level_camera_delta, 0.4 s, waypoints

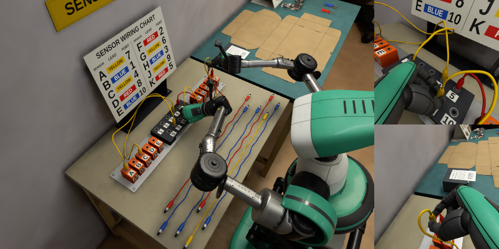R 126 786 1007, -61 71 36, 51 0 86, 2, tips 15 35 124, 16 58 126, 6 45 63, -11 43 56, -22 42 50. L 6 888 800, -24 73 64, 93 -1 37, 4, tips 18 -34 124, 15 -61 126, 7 -45 63, -10 -43 56, -22 -42 51. Base. Camera 1805, 1 78 63, 100 -2 0

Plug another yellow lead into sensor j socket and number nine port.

R499547500500500500498t501510497i501490497r500500500l500500500 L507476483500500500507t498506500i499495499m500501506r500502506l501502505
